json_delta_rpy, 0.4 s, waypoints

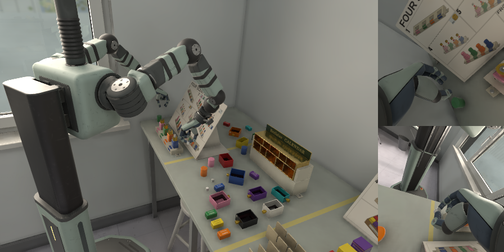R 382 -231 120, -17 -10 -98, -50 87 0, 2, tips 14 27 90, 15 47 92, 5 37 55, -8 34 50. L 645 137 125, -1 0 -100, -86 50 0, 22, tips 12 -22 105, 20 -57 106, 5 -57 105, -8 -33 56. Base. Camera -420 -781 708, 74 50 -46, 57 -82 2

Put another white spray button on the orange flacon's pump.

{"right": {"position": {"x": 51.0, "y": 90.2, "z": 8.8}, "rotation": {"roll": 0.1, "pitch": 0.1, "yaw": 0.0}, "grip": 0.00, "thumb": {"thumb_x": 0.5, "thumb_y": 3.3, "thumb_z": -1.4}, "index": {"index_x": 1.0, "index_y": -4.0, "index_z": -2.1}, "middle": {"middle_x": 0.0, "middle_y": 0.5, "middle_z": -0.7}, "ring": {"ring_x": 0.0, "ring_y": -0.1, "ring_z": -0.1}}, "left": {"position": {"x": 0.6, "y": -0.3, "z": -0.5}, "grip": 0.27, "thumb": {"thumb_x": 0.0, "thumb_y": 0.2, "thumb_z": 0.0}, "index": {"index_x": 0.0, "index_y": -0.1, "index_z": 0.0}, "middle": {"middle_x": -0.1, "middle_y": -0.5, "middle_z": 0.3}, "ring": {"ring_x": 0.0, "ring_y": 0.0, "ring_z": -0.5}}, "base": {"forward": 0.1, "left": -0.2, "turn_left": 0.0}}
